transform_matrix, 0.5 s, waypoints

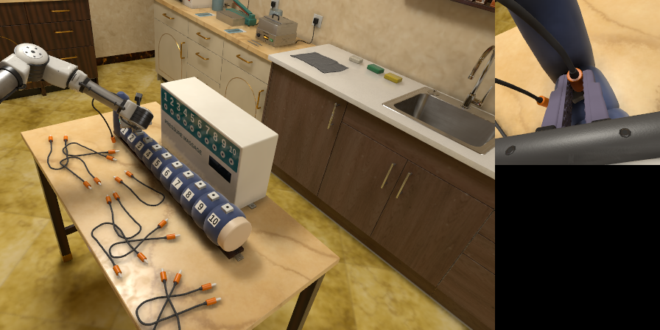R 809 227 915, 19 81 -55, 97 -24 -1, 14. Base. Camera 281 -960 1687, 58 56 -59, 75 -64 13
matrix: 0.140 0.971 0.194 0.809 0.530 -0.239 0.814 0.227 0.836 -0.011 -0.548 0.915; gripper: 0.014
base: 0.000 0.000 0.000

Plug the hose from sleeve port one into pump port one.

matrix: 0.141 0.971 0.194 0.808 0.530 -0.239 0.814 0.222 0.837 -0.012 -0.548 0.918; gripper: 0.030
